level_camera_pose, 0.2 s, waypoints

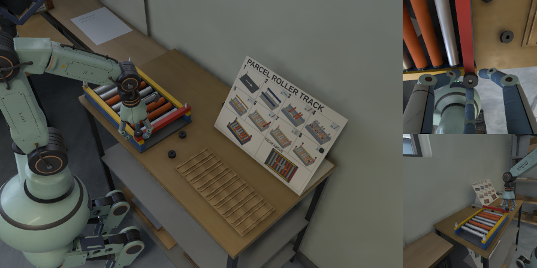R -222 1013 907, 1 100 1, 10 0 -99, 40, tips 0 -28 146, 24 14 147, -24 14 147. Base. Camera 1108, 0 75 66, 100 0 0
R444753477501600501510500401040t500500500i500500500m500500500 B500500500

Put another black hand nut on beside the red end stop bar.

R445750477501600501513500401040m500500499
